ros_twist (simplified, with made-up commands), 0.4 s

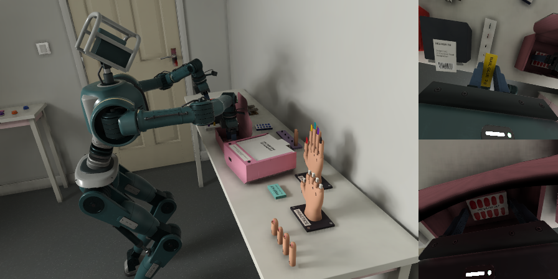R 522 -17 26, 1 0 -100, -1 -100 0, 92. L 471 213 152, 26 0 -97, 0 -100 0, 23. Base. Camera 203 -1317 662, 15 90 -42, 98 -20 -9

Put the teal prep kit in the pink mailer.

right_twist: {linear: {x: -0.026, y: -0.059, z: 0.184}, angular: {x: 0.00, y: 0.00, z: -0.24}}
right_gripper: {position: 0.092}
left_twist: {linear: {x: 0.019, y: -0.139, z: -0.021}, angular: {x: 0.00, y: 0.00, z: 0.00}}
left_gripper: {position: 0.020}
cmd_vel: {linear: {x: 0.000, y: 0.000}, angular: {z: 0.000}}
